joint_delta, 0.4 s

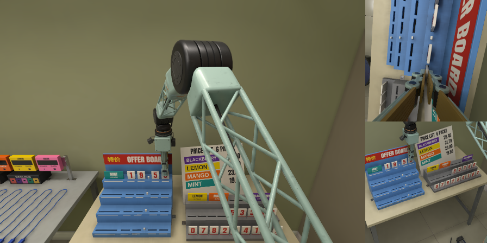R joints -20 45 81 0 53 -70, 872 310 259, 0 0 -100, 100 0 0, 4. Torso joints 167. Base. Camera 73 210 858, 94 0 -34, 0 -100 0

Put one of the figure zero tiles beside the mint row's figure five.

R501501500501500499512 B500500500
